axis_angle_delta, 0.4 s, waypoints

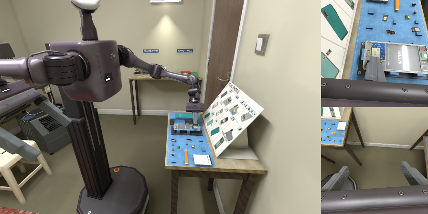R 269 -485 352, 62 18 -77, 32 -95 3, 110. L 561 157 48, 12 -69 -72, -99 -16 -1, 0. Base. Camera 559 -687 535, -23 88 -42, 97 24 -2

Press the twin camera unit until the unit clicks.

right position: 0.4 0.2 0.0; rotation: -0.36 0.93 -0.01 0.2
left position: -0.5 -1.6 1.6; rotation: 0.82 0.54 0.17 2.0; gripper: 2.2
base: 0.0 0.0 0.0
